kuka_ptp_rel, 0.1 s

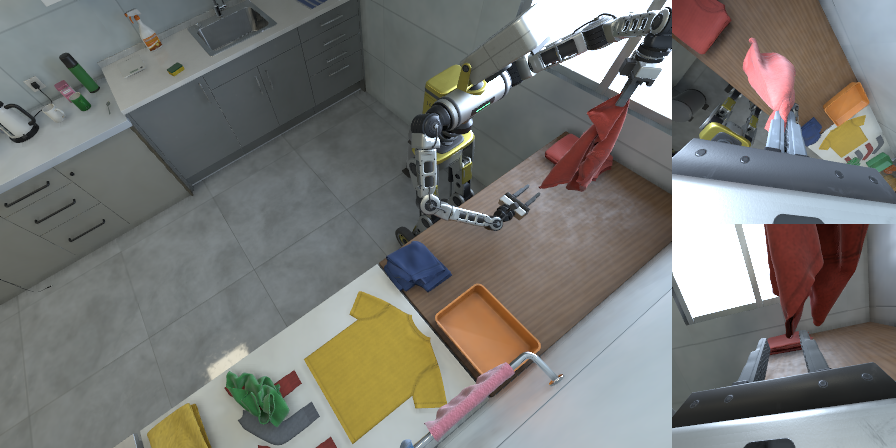R joints 35 25 -68 74 -15 52 -124, 408 61 150, 0 98 20, 100 0 0, 42. L joints 136 20 -96 55 124 -112 -102, 460 130 597, 10 -14 -98, 56 -81 18, 3. Torso joints 461. Base. Camera 706 -923 1345, -49 18 -86, 55 82 -14

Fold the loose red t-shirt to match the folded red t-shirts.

R: PTP_REL {A1 -0.39, A2 -2.38, A3 0.68, A4 -3.17, A5 0.57, A6 2.31, A7 -1.34}
L: GRIP(2.7)
